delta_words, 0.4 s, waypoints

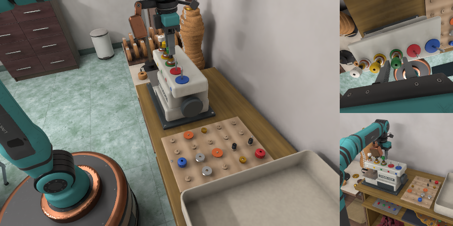R -23 302 662, 0 100 0, 25 0 -97, 34. Camera 530, -5 67 74, 100 8 0

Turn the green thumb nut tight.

R left 1 tipaway 0 close 34
